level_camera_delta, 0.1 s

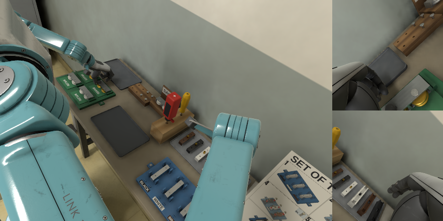R 229 443 288, 0 100 0, 74 0 67, 96, tips 15 -12 123, 21 106 124, 4 106 125. L -200 679 808, 0 100 0, -74 0 -67, 11, tips 17 -29 105, 18 -66 108, 6 -44 74. Base. Camera 706, 12 71 70, 99 -17 0

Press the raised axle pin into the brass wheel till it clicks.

R501500501 L500488499500500500503t503503504i500500500m500500500
